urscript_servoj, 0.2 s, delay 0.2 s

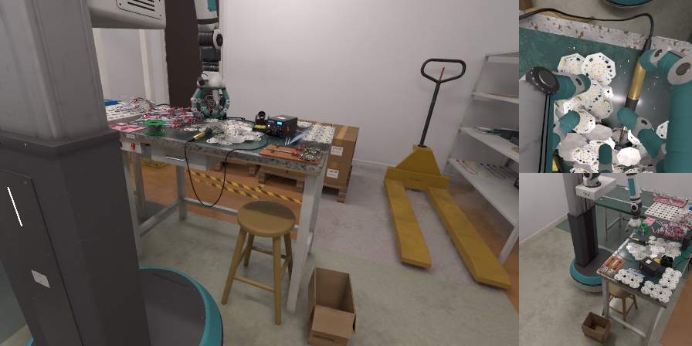R joints 4 48 117 -2 15 -49, 492 -30 865, 0 -1 -100, 69 73 -1, 69, tips 0 -39 147, 64 -21 146, 13 18 146, -40 54 147, -37 -12 147. Torso joints 825. Base. Camera -391 -547 1047, 87 30 -39, 35 -93 6
servoj([0.0655, 0.8422, 2.0355, -0.0296, 0.2655, -0.8506])
rq_move(143)
set_thumb([0.000, -0.039, 0.147])
set_index([0.064, -0.021, 0.146])
set_middle([0.013, 0.018, 0.146])
set_ring([-0.040, 0.054, 0.147])
set_little([-0.037, -0.012, 0.147])
set_torso([0.825])
set_base([0.000, 0.000, 0.0000])

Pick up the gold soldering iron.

servoj([-0.0754, 0.9079, 2.0009, 0.0069, 0.2073, -0.9139])
set_thumb([0.000, -0.038, 0.147])
set_index([0.065, -0.021, 0.147])
